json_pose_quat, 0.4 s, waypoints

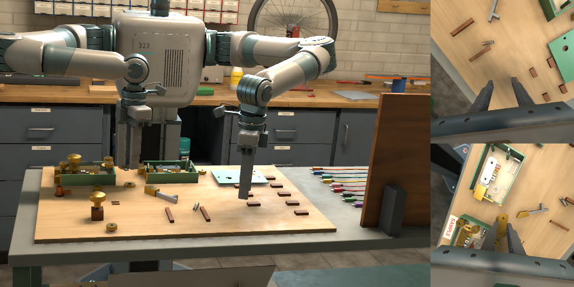R 513 -126 965, 0 0 -100, 95 31 0, 25. L 692 145 951, -1 0 -100, -92 39 0, 52. Base. Camera 2021 -292 1481, -93 24 -28, 23 97 7
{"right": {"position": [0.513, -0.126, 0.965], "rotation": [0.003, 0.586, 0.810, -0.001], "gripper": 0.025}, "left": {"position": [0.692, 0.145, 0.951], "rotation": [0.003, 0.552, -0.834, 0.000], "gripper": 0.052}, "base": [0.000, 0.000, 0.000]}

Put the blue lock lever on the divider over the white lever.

{"right": {"position": [0.428, -0.030, 0.962], "rotation": [0.000, 0.687, 0.727, 0.001], "gripper": 0.015}, "left": {"position": [0.692, 0.145, 0.950], "rotation": [-0.001, 0.552, -0.834, 0.000]}}
